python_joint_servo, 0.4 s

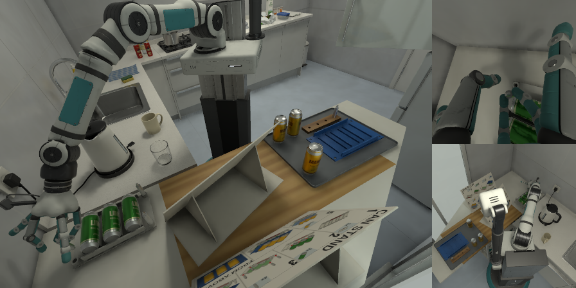R joints 21 72 57 47 14 122, 871 -259 136, 67 -6 -74, -74 7 -67, 31, tips 0 -23 147, 109 -35 132, 14 19 147, -14 19 147, -113 -37 129. Torso joints 871. Camera 942 301 637, -69 -28 -67, -26 96 -13
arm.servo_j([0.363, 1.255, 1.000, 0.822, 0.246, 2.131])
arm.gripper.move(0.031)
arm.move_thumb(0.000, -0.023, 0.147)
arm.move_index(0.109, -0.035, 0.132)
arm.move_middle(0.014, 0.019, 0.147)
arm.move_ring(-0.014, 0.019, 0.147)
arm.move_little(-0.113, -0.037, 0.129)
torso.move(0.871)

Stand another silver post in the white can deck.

arm.servo_j([0.358, 1.284, 0.952, 0.761, 0.257, 2.197])
arm.gripper.move(0.016)
arm.move_index(0.113, -0.036, 0.129)
arm.move_middle(0.009, 0.018, 0.145)
arm.move_ring(-0.008, 0.017, 0.145)
arm.move_little(-0.112, -0.037, 0.129)
